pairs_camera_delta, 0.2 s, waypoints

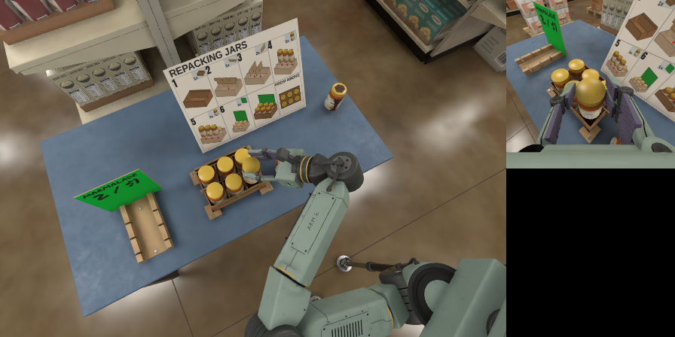R 2 -9 692, -80 -7 60, 32 -90 31, 50. Base. Camera 823, 0 -33 -94

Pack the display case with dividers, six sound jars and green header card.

position x=+0 y=+7 z=+19 rotation rx=+0.0 ry=-0.1 rz=+0.0 grip=-9 | base forward=+0 left=-1 turn_left=+0.0
